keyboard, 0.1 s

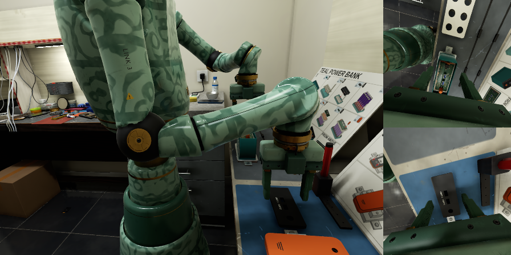R 192 300 373, 1 100 0, 99 -1 -14, 68. L 181 219 686, 1 100 -1, 99 -1 -13, 64. Base. Camera 338, -2 33 94, 100 6 0

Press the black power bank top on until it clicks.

L> d4 r6 w23
